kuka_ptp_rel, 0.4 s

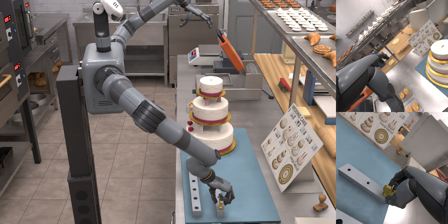R joints 53 82 -94 95 -148 23 -101, 495 -379 89, -1 0 -100, 99 -10 -1, 24, tips 17 26 124, 25 66 125, 6 66 125, -13 40 67. L joints 33 91 2 87 97 -86 -7, 544 512 589, 0 0 -100, -96 27 0, 96, tips 17 37 106, 32 -130 106, 6 -131 107, -20 -130 104. Torso joints 923. Base. Camera 148 -1612 1138, 10 89 -45, 99 -12 -2

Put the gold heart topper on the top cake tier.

R: PTP_REL {A1 -0.50, A2 -0.62, A3 0.25, A4 -0.60, A5 -0.59, A6 -0.07, A7 0.44}
R: GRIP(10.8)
R: SET_thumb({thumb_x 0.1, thumb_y 5.0, thumb_z 0.1})
R: SET_index({index_x -0.5, index_y -5.8, index_z 0.1})
R: SET_middle({middle_x 0.0, middle_y -5.9, middle_z 0.1})
L: PTP_REL {A1 0.10, A2 -0.02, A3 -0.08, A4 0.00, A5 -0.03, A6 -0.01, A7 0.02}
